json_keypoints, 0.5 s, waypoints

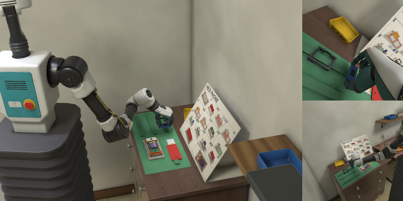R 410 -484 44, 0 -1 -100, 33 -94 1, 29, tips 15 16 124, 16 75 126, 6 45 63, -10 43 56, -22 42 50. Base. Camera -1275 -688 1196, 85 14 -51, 13 -99 -5
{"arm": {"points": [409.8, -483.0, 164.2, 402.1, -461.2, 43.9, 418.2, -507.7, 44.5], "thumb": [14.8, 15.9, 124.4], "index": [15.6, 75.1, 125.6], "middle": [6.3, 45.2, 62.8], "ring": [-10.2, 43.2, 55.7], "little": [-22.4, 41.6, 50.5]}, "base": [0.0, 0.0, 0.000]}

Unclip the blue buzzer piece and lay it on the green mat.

{"arm": {"points": [420.3, -484.7, 134.1, 415.4, -470.6, 13.8, 426.6, -503.0, 14.4], "thumb": [15.8, 30.9, 122.6], "index": [16.6, 61.1, 123.5], "ring": [-10.6, 42.5, 55.7], "little": [-22.1, 41.5, 50.5]}, "base": [-0.2, 0.0, 0.000]}
